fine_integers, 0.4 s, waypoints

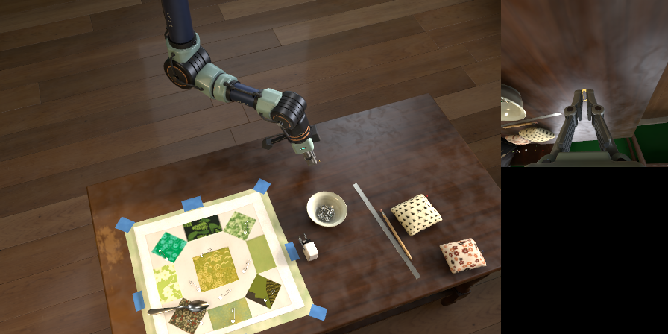R -78 365 37, -23 25 -94, -75 -67 0, 6. Base. Camera 639 681 1144, -45 -33 -83, -59 80 0
-7812,36548,3680,-27041,12106,4744,627,0,0,0

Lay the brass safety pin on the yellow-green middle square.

7383,35649,3847,-23222,17336,4172,435,0,-5,3
